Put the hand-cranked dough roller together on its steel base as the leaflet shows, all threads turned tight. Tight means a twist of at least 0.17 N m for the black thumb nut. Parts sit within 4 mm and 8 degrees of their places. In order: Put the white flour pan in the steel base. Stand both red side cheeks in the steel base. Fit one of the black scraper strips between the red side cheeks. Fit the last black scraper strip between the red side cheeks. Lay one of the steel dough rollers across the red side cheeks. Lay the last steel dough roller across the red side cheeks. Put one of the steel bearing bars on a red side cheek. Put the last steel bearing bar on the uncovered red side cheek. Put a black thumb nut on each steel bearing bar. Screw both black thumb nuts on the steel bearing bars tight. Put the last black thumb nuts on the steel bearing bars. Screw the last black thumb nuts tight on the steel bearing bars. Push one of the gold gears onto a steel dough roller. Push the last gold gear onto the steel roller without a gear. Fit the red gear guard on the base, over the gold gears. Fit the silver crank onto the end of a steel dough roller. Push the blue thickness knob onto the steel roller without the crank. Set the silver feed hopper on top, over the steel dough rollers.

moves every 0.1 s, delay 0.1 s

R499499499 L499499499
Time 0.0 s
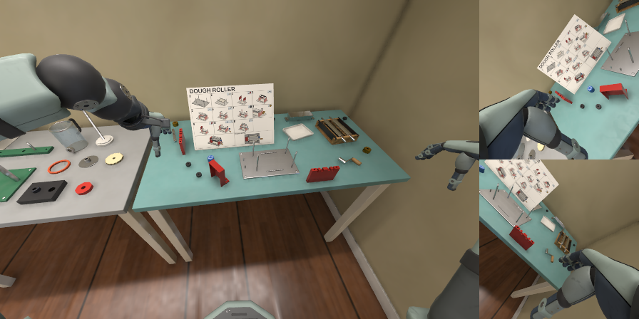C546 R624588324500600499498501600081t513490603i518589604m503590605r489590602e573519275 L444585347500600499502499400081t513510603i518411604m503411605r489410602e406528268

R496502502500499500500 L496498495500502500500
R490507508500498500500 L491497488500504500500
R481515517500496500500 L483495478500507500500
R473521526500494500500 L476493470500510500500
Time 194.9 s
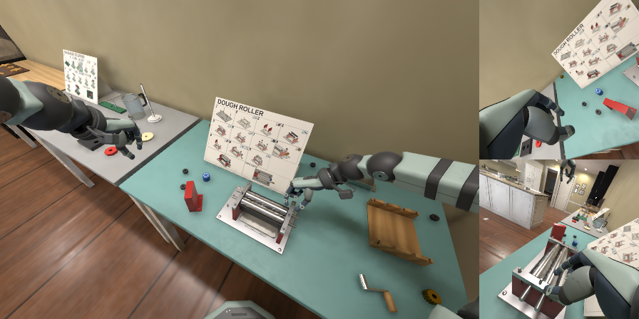C546 R541627321471586458414497552012t513522605i513557605m505536559r491534554e611556275 L431582334500600499485499401012t513478605i513444605m505463562r492466555e391534253

Rm500500502r500500501 Lt499513502i500484502m499498518
Lt500524501i502475501m498481536
Rm500500502 Lt500528498i505474498m498454538
Rm500500502 Lt501521497i505482497m500454526
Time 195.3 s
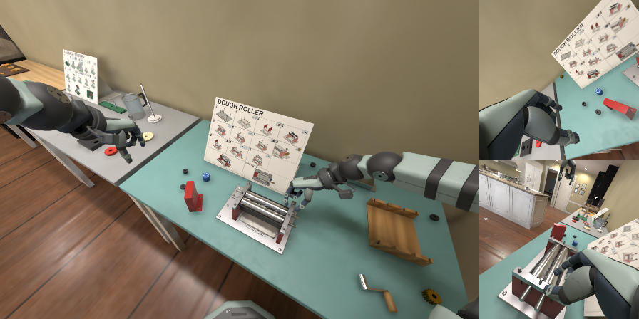C546 R541627321472586458414497552012t513522605i513557605m505536561r491534555e611556275 L431582334500600499485499401052t513499606i515420607m504448597r492466555e391534253

Lt500512497i505491498m502464509
Lm502483500
hold
hold
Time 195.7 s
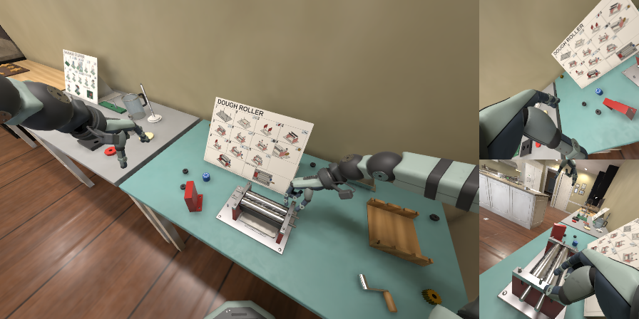C546 R541627321472586458414497552012t513522605i513557605m505536562r491534555e611556275 L431582334500600499485499401081t513510603i519412605m505412605r492466555e391534253

Rt500496501i500505501m500500504
Rt500487502i501515502m499502517
Rt500476501i504524501m498519536
Rt500472498i506526498m500547538
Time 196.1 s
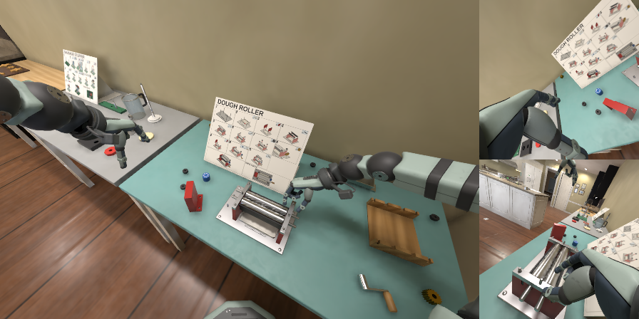C546 R541627321472586458414497552031t513511607i514571608m504538580r491534555e611556275 L431582334500600499485499401081t512511603i519412605m505411605r492466555e391534253

Rt500479497i505518497m500546526
Rt500488497i504510497m502536508
Rm501517500
hold
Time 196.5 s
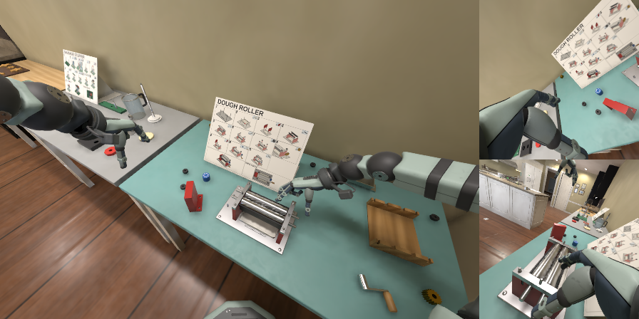C546 R541627321472586458414497552081t513490603i519587605m505586605r491534555e611556275 L431582334500600499485499401081t512511603i519412605m505411605r492466555e391534253

R500498499t500501500i500499500m500497500 L500501499t500498500i500502500m500502500
R502490502501501499500t500505501i500496500m500492500 L501509502t500495501i500505500m500506500e498506508
R504478506501502498500t500508501i500493500m500488500 L502519507500501500500t500492501i500508500m500509500e496512514
R507463511501504497500t500510501i500492499m500488500 L504534513500502500500t500490501i501508499m500511500e497515519
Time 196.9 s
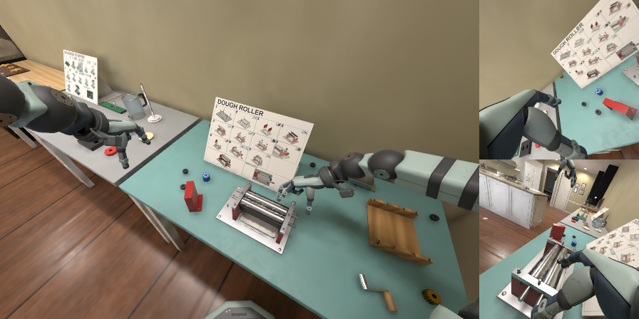C546 R542623322472587459415498553074t513494604i519581607m505581605r491534555e611554274 L432586336499600499484499401076t513506604i519419607m505416605r492466555e390537256

R509451515501506496500t500511500m500489500 L505546518500503500500t500489500m500511500e499516522
R511444517501507495500t500511500i500495499m500495500 L506554521500503500500t500489500i501506499m500511500e502514525
R512441518501507494500t500504500m500497500 L507556522501503500500t500495500i500503500m500505500
R512440519501507494500t500504500i501495500 L508556522501503500500t500495500i500505500m500504500
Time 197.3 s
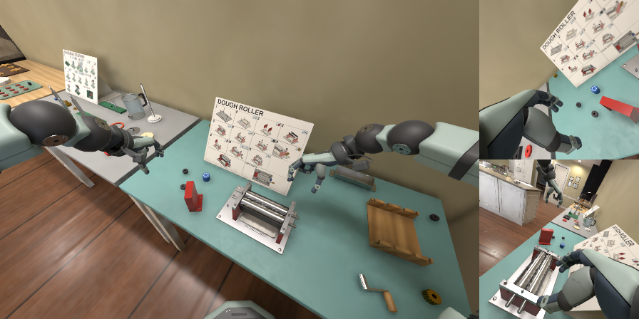C546 R546601330474589463420502561054t513506604i519574605m505571605r491534555e609545270 L434607344499600499480499402054t513494604i520427605m505428605r492466555e391543266

R513442521502508494500t500503500i500498500m500497500 L507556522501504500500t500495500
R517447527503510493500t500501500i500499500m500499500 L507557522500504500500t500499500i500501500
R522455534503513491500t500501500i500499500 L507557522500503500500t500498500i500502500m500501500
R527468541504516490500t500501500 L507552521501503500500t500501500i500501500
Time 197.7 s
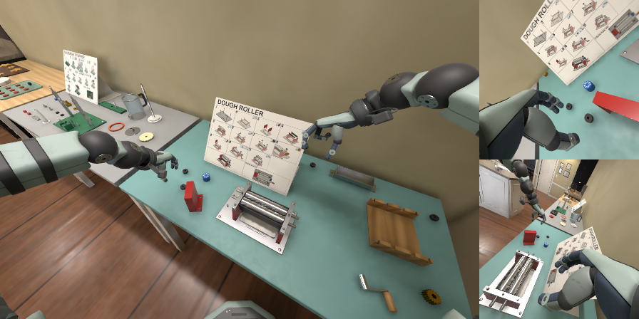C546 R554580342479593469431508572050t513507605i520571605m505570605r491534555e600533270 L437630354499600499475498403049t513491604i520429605m505430605r492466555e395551279

R530479546505518489500 L506548518501503500500
R532492549506519488500 L504537510
R533503549506519488500 L502526503e503519510
R531517546507519490500 L500513500e500512504
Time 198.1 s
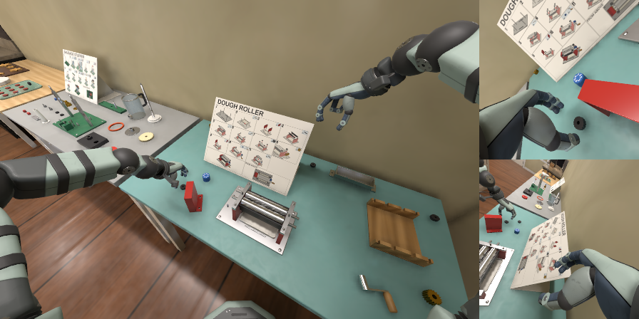C546 R567575362488597481454511588049t513508604i520570605m505570605r491534555e587529278 L439647358498600499473499404049t513492604i520430605m505430605r492466555e399559286

R528530542507518491500
R524544534506514493500
R519554526504510495500
R515561519503508497500
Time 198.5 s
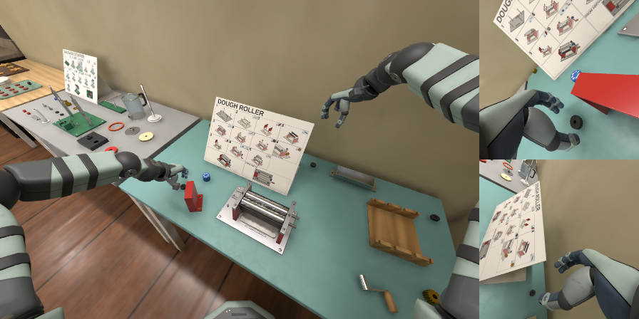C546 R577591378495599490473508596049t513508604i520570605m505570605r491534555e586537287 L439648358499600500473499404049t513492604i520430605m505430605r492466555e399560286

R511561515503507497500e510532516
R510562513503507497500
R510561513503506498500
R509560513504506498500
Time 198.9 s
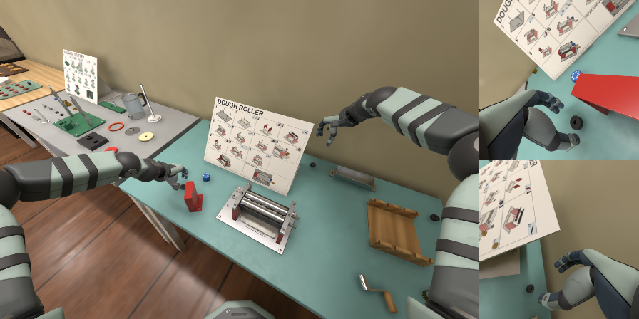C546 R581616384498600494483505598049t513508604i520570605m505570605r491534555e589550294 L439648358499600500473499404049t513492604i520430605m505430605r492466555e398560286

R509560513504506498500
R509556512503506498500
R508550510502505498500
R504539506
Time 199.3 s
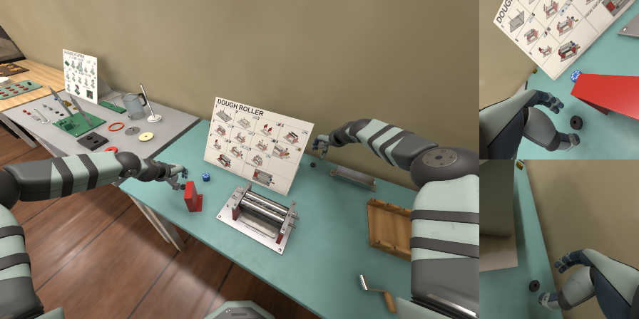C546 R585640390500600498491502600049t513508604i520570605m505570605r491534555e587564300 L439648358499600499473499404049t513492604i520430605m505430605r492466555e398560286

R501527501
R500513499
R500504498501500500500
hold
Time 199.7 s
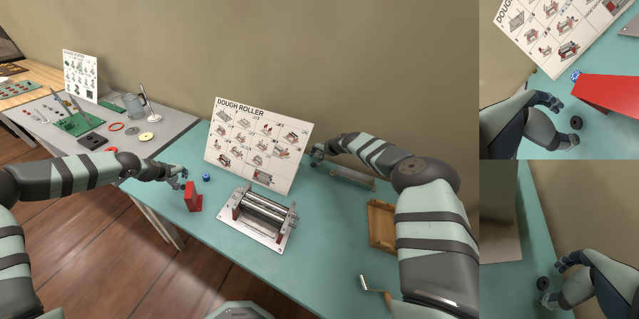C546 R585648391501600498492502600049t513508604i520570605m505570605r491534555e586570301 L439648358499600500473499404049t513492604i520430605m505430605r492466555e398560286

hold
L500500499
hold
hold
hold
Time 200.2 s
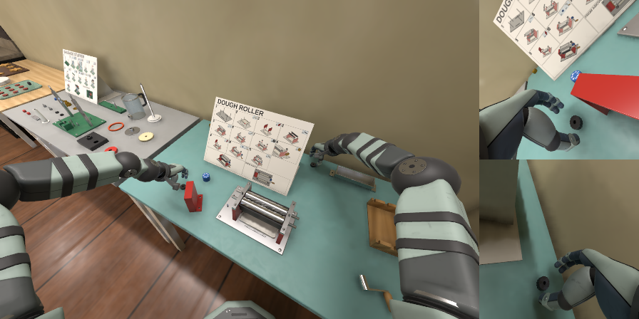C546 R585648391501600499492501600049t513508604i520570605m505570605r491534555e586570301 L439648358499600499473499404049t513492604i520430605m505430605r492466555e398560286

R500508498t500503500i500497500m500496500 L501509499t500496500i500504500m500503500
R501517498t500507500i500493500m500493500 L501518499t500493500i500507500m500507500
R501519499t500510500i500490500m500490500 L501520499t500490500i500510500m500510500
R500513499t500511500i500489500m500489500 L501514500500500499500t500488500i500511500m500511500
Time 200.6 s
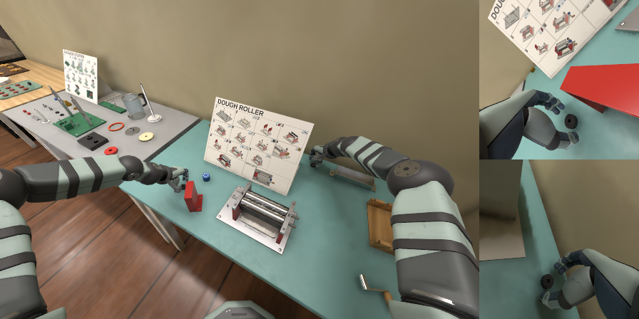C546 R586653391501600499492501600038t513514605i520564605m505564605r491534555e585574302 L439654358499600499473499404037t513486604i520436605m505436605r492466555e399563288

R500507498501501500500t500511500i500488500m500489500 L500508499t500489500i500512500m500511500
R500503497t500510500i500495500m500495500 L499503498t500490500i500505500m500505500
R500501497t500503500i500495500m500495500 Lt500497500i500505500m500505500
Rt500506498i499496499m500496498 L500500498t500494498i499504499m500503499
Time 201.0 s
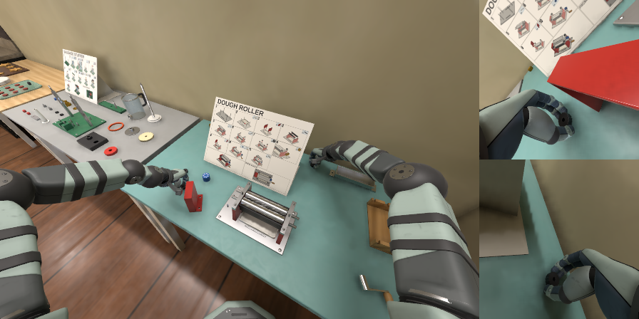C546 R586655391500600500493500600020t513523605i520556606m505556606r491534555e585575302 L439656358499600499473499404020t513477605i520445606m505444605r492466555e399565288

Rt502521492i498487496m500488495r500500498 Lt502479492i498513496m500511495r500500498
Rt504535483i497481492m499483491 Lt504465483i497518493m499516492
Rt505536481i497480492m499483491r500500497 Lt505465482i497519492m499517492r500500498
Rt505537480i497479491m499481491 Lt505465482i497521492m499518492r500500498
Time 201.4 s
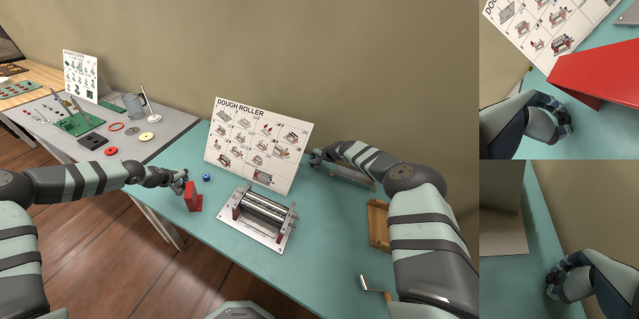C546 R586656391500600499493501600016t513525604i519554605m504553604r491534553e585575302 L439656358499600499473499404016t513474604i520446605m503446605r492466553e399565288

R500498499t505536481r500500498 L500498499r500500498
R500489499t503534482m500482491r500500498 L500490499t504469484i495520492m502516492r500500498
R499479499t502532484i500481492m497484492r500500498 L500480499t505477490i490517493m504509496r500500498
R499469498t500528487i500484494m497487494r500500498 L499471499t506492497i489517493m504500500r500500498
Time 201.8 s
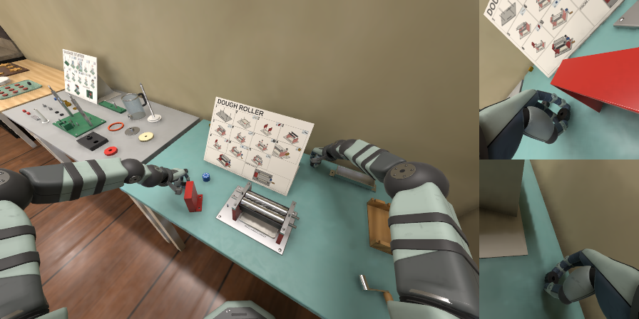C546 R586652391501600499493501600016t515524604i518554605m507552605r491534551e586572301 L439652358499600499473499404004t512464600i525438607m502457601r492466551e399563287

R499462497500499500500t500524490i500486495m498489495r500501498 L499465498t502501501i493519495m503493503r500500498
R500451498t500521492i498489496m499491496r500501498 L500456497t498505501i496515496m502486506r500499498
R500442499t500519494i498489497m500492497r500501498 L504449495500502500500t495504501i496513497r500499498e498478488
R500436499i498490497r500501498 L515453484500507500500t496504501i497513497
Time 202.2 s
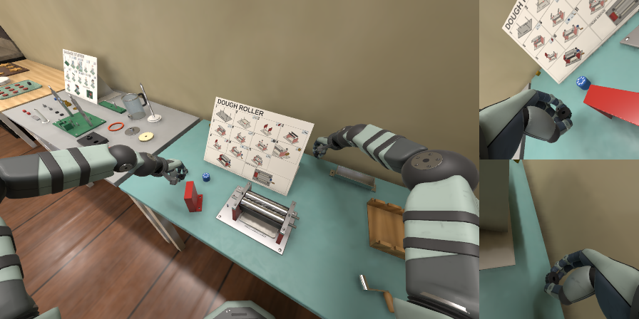C546 R586633391500600499492501600017t513524604i521554605m505553605r491535549e587560299 L440635358500600500472500404013t514473603i521441606m505454602r492465548e397554282

R500435498i498489497 L527464472500512500500t498499500i498514496r500499500
R499434498t501520493m499491496r500501499 L537476463500516500500t502491498m500504498
R498434498 L542486459500519501500t503487496m500507497
R496436495500498500500 L544491458500520500500t503485496r500500499
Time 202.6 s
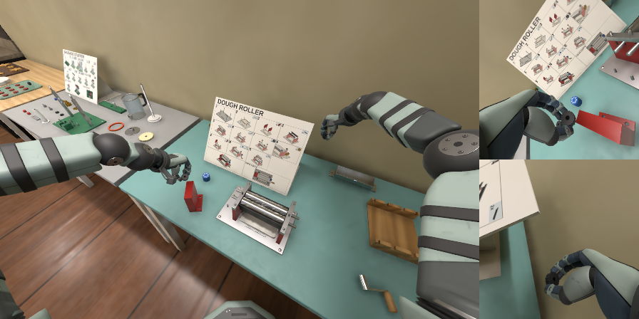C546 R585606391500600499492501600017t512524604i521554605m505553605r491536547e583548296 L454624345499600500452500412016t511476604i521447605m505450603r492464548e397547278

R491439490500495500500t502522492i498489496m500490496e487479495 L544492458500520500500i498509497
R480448479499489500500t502523491i498488495m500489495e496476486 L542492458500519500500t504484496i497511497m499502500
R469459467500483500500t502524491e506472477 L540492460500518500500t504482494i497514496m499504499
R461476458500478500500e516474470 L532493468499514500500t505480493i497516495m499505498
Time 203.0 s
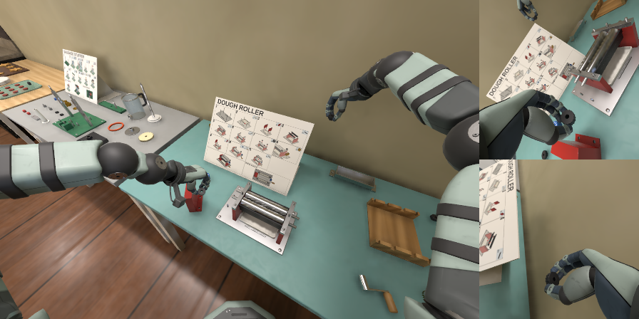C546 R578585383500600499477501597016t512524604i521553605m505553605r491536547e583536288 L471621328499600501430500428013t512474604i520445606m505452603r492464547e400543277

R457489454500475500500t503526490i497487496m500488495e519481471 L522495478499509500500t504483494i498516494m500503498
R454497453499474500500t503526489e518488474 L511498489500505500500t504485495i498516495m500502499
R454501454499474500500 Lt504487496i498514496m500500501
R453501454500473500500t503525490i498486495 Lt504488497i498513496m500499501
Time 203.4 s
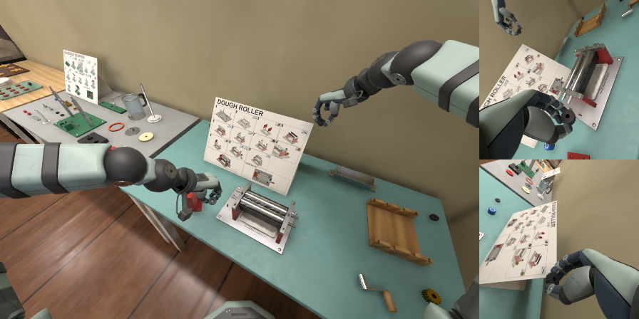C546 R560582365501600499444501583016t513525604i520554606m505553605r491536547e590530277 L477620323499600500424499435012t512474604i521445606m505454602r492464547e402541279

R453500453500473500500t502523491 Lt504490497i497512496
R454499452500474500500t502522492i498486495m500488495 Lt503492498i498511497m501498501
R455500452499474500500t502521492i497487495m500489495 Lt503494498i498510497
R455501453499473500500t501520493i497488496m500490496 Lt502494499i499509498m500497501
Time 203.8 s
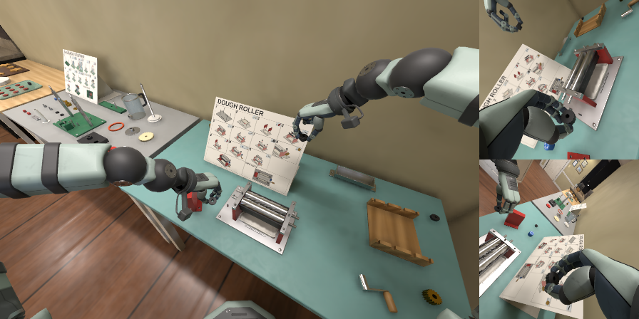C546 R541582346501600500417501556016t513524604i521554605m505553605r491536547e594528270 L477620323499600500424499435014t513475604i520445606m505453603r492464547e402541279

R455503454499474501500t501519493 Lt502495499
R458514456499475501500 Lt502495500r500500501
R463527460500478500500 Lt502495499i499507498r500500502
R473544471500484500500t502521493 Lr500501502
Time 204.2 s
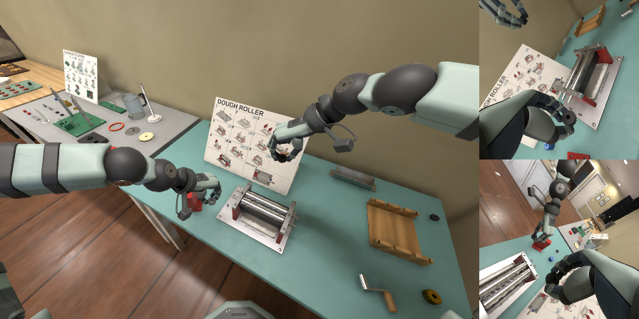C546 R524588328501600500403501524017t513524604i520554605m505553605r491536547e594527270 L477620323499600500424499435016t513477605i521447606m505450604r492464548e402541279

R485555484500491500500t502523492i498487496m500489495e500517523 Li499505499r500501502
R494560493t502523491
R499558498500499501500 Lr500500501
R501546499 Li499506498
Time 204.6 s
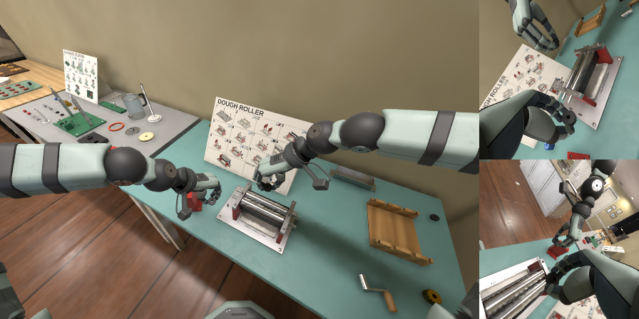C546 R519611323501600500401501516017t513524604i520554606m505553605r491536547e593534279 L477620323499600500424499435016t513477605i521446606m505450604r492465550e402541279

R501533498t502522492
R500516498
hold
Rt501521493m499490496 Li498507498
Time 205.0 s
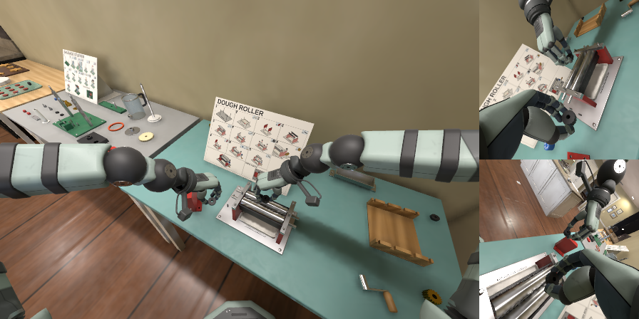C546 R520620323501600500401501516017t513524604i520554606m505553605r491536547e593538283 L477620323499600500424499435016t513477605i521446606m505450604r492465550e402541279

Ri498488496 Lt501493498
Rt501520493
Rm500491496 Li499507498r500500499
Lt501492498m500501500
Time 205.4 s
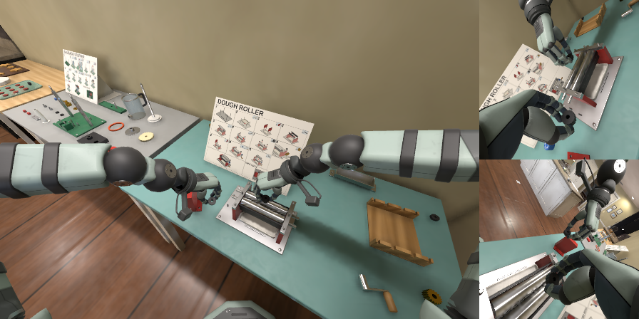C546 R520620323501600500401501516017t513524604i520554606m504553605r491536547e593538283 L477620323499600500424499435016t513477604i520446606m505450604r492465550e402541279

Lt502491498i499508498r500499498
B500500499
Lr500499498 B502503492
B506508480
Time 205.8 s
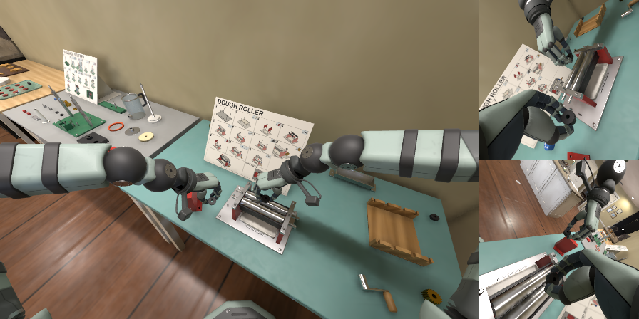C546 R520620323501600500401500516017t513524604i520554606m505553605r491536547e593538283 L477620323499600500424499435015t513476604i520446606m505451604r492464548e402541279

Lt502493499 B510514465
B514520451
Lr500500501 B518524439
Lt502494499i499507498 B520527431
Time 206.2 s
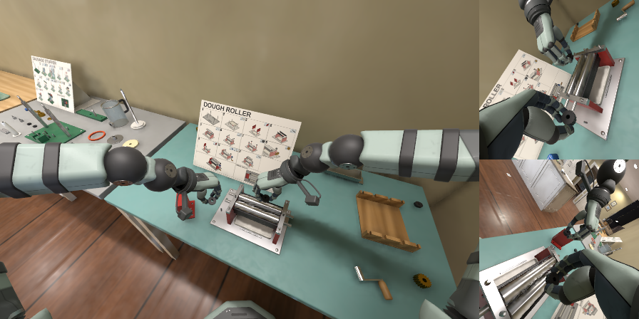C546 R520620324500600500401500516017t513524604i520554606m505553605r491536547e593538283 L477620323499600500424499435015t513477605i520446606m505451604r492464547e402541279

Lm500499501r500501502 B522528426
Lt501495499i499506498 B522529424
Lr500501502 B522528425
B520527431
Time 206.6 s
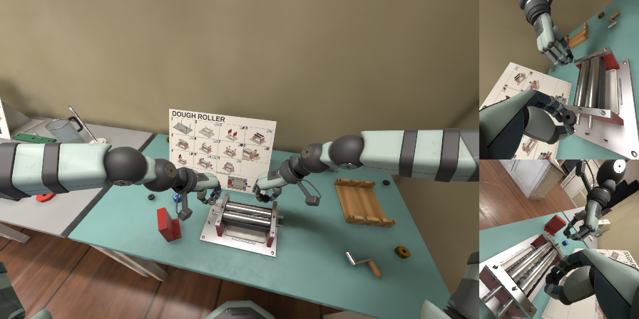C546 R520620323501600500401501516017t513524604i520554606m505553605r491536547e593538283 L477620323499600500424499435016t513477605i520446606m505450605r492465549e402541279

B518524438
B515520448
B511515461
B507509477
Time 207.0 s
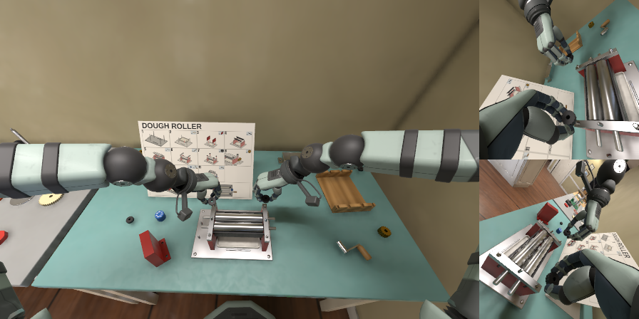C546 R520620323501600500401501516017t513524604i520554606m505553605r491536547e594538282 L477620323499600500424499435016t513477605i520446606m505450605r492465550e403541278

hold
hold
hold
hold
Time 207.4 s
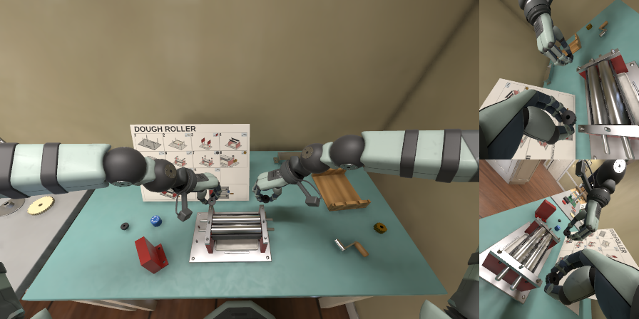C546 R520620323500600500401500516017t513524604i520554606m505553605r491536547e593538283 L477620323499600500424499435016t513477605i520446606m505450605r492465550e402541279

hold
R496505500500500501500 L498501501496500498500
R493510499501500501500 L497501502491500495500
R494514498501500501500 L495503503485499492500
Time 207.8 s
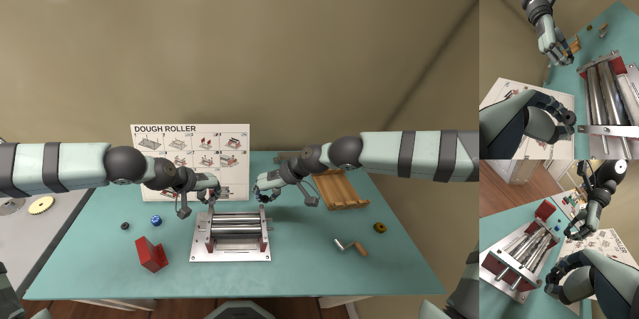C546 R518622323500600500401500516017t513524604i520554606m505553605r491536547e592539284 L477620323502600494424498435016t513477605i520446606m505450605r492465550e401543279

R497514498 L493504504480499490500
R500509498 L493507504481499491500
R500503499 L495509504486500493500
L498511501492500496500
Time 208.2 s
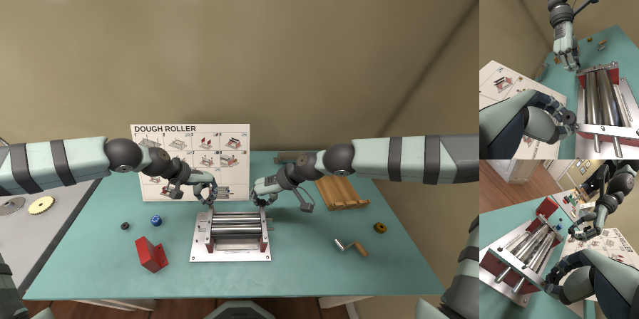C546 R518626323499600501401499516017t513524604i520554606m505553605r491536547e592541286 L475623324514594470424491435016t512477605i520446606m505450605r492465550e399549281

L500512499
L500508498
L500503499
hold
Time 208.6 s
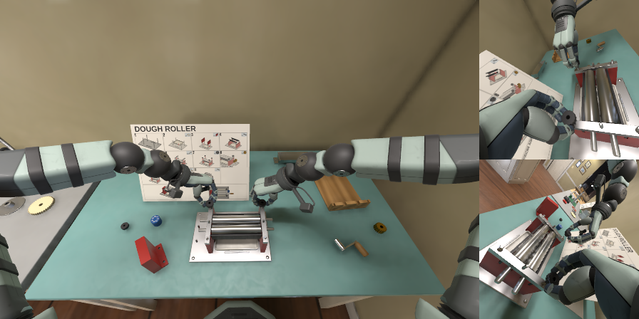C546 R518626323499600501401499516017t513524604i520554606m505553605r491536547e592541286 L474627324516593468424490436016t512477605i520446606m505450605r492465550e399551282

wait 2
R501501499500500501500t500521493i499487495 L500501499
R502503498500500502500 L501503499500500499500
R502504498 L501504499499500499500
R501504499 L500504499
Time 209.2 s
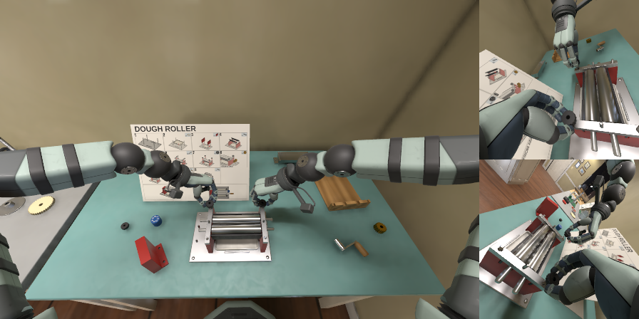C546 R518627323498600501401497516017t511523604i521553605m505553605r491536547e593542286 L475628324516593467424491436016t512477605i520446606m505450605r492465550e399552283

R500505499t503521493i497490497 L500503499
R499505499500500500500 L500503499
R500504499 L500504499
L500505499
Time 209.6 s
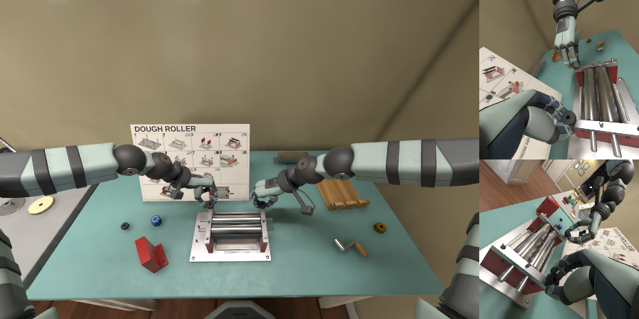C546 R518629323497600500401497516017t511523604i520553605m505553605r491536547e593543287 L475629324517593467424490436016t512477605i520446606m505450605r492465550e399552283

hold
hold
L500500499
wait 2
Le497507501
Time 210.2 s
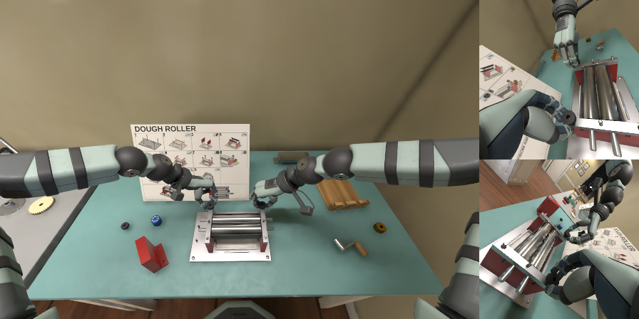C546 R518629323497600500401497516017t511524604i520554605m505553605r491536547e593543287 L475630325517593467424491436016t513477605i520446606m505450605r492465550e399553284

Le494515502
Le493519502
Rt504520493i498488495 Le494520502
Le494520502
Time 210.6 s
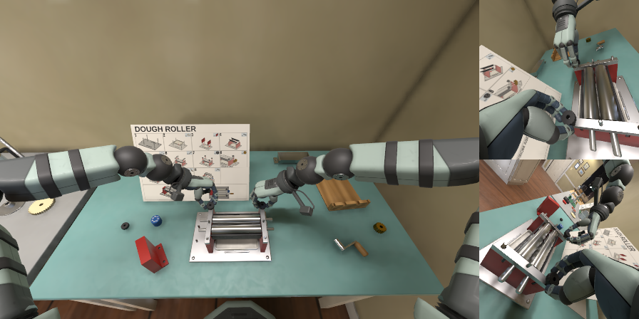C546 R518629323497600500401497516017t512524604i520554605m505553605r491536547e593543287 L475630324517593467424491436016t513477605i520446606m505450605r492465550e396559284

Le495520502
R500500499500506500500t503523492i498486496m500490496 L501500500500505500500
R501500499500516500500t503526490i498485495m500488495 L502500500500516500500e508505510
R501500499500530500500t503527489i498484494 L504500500500530500500
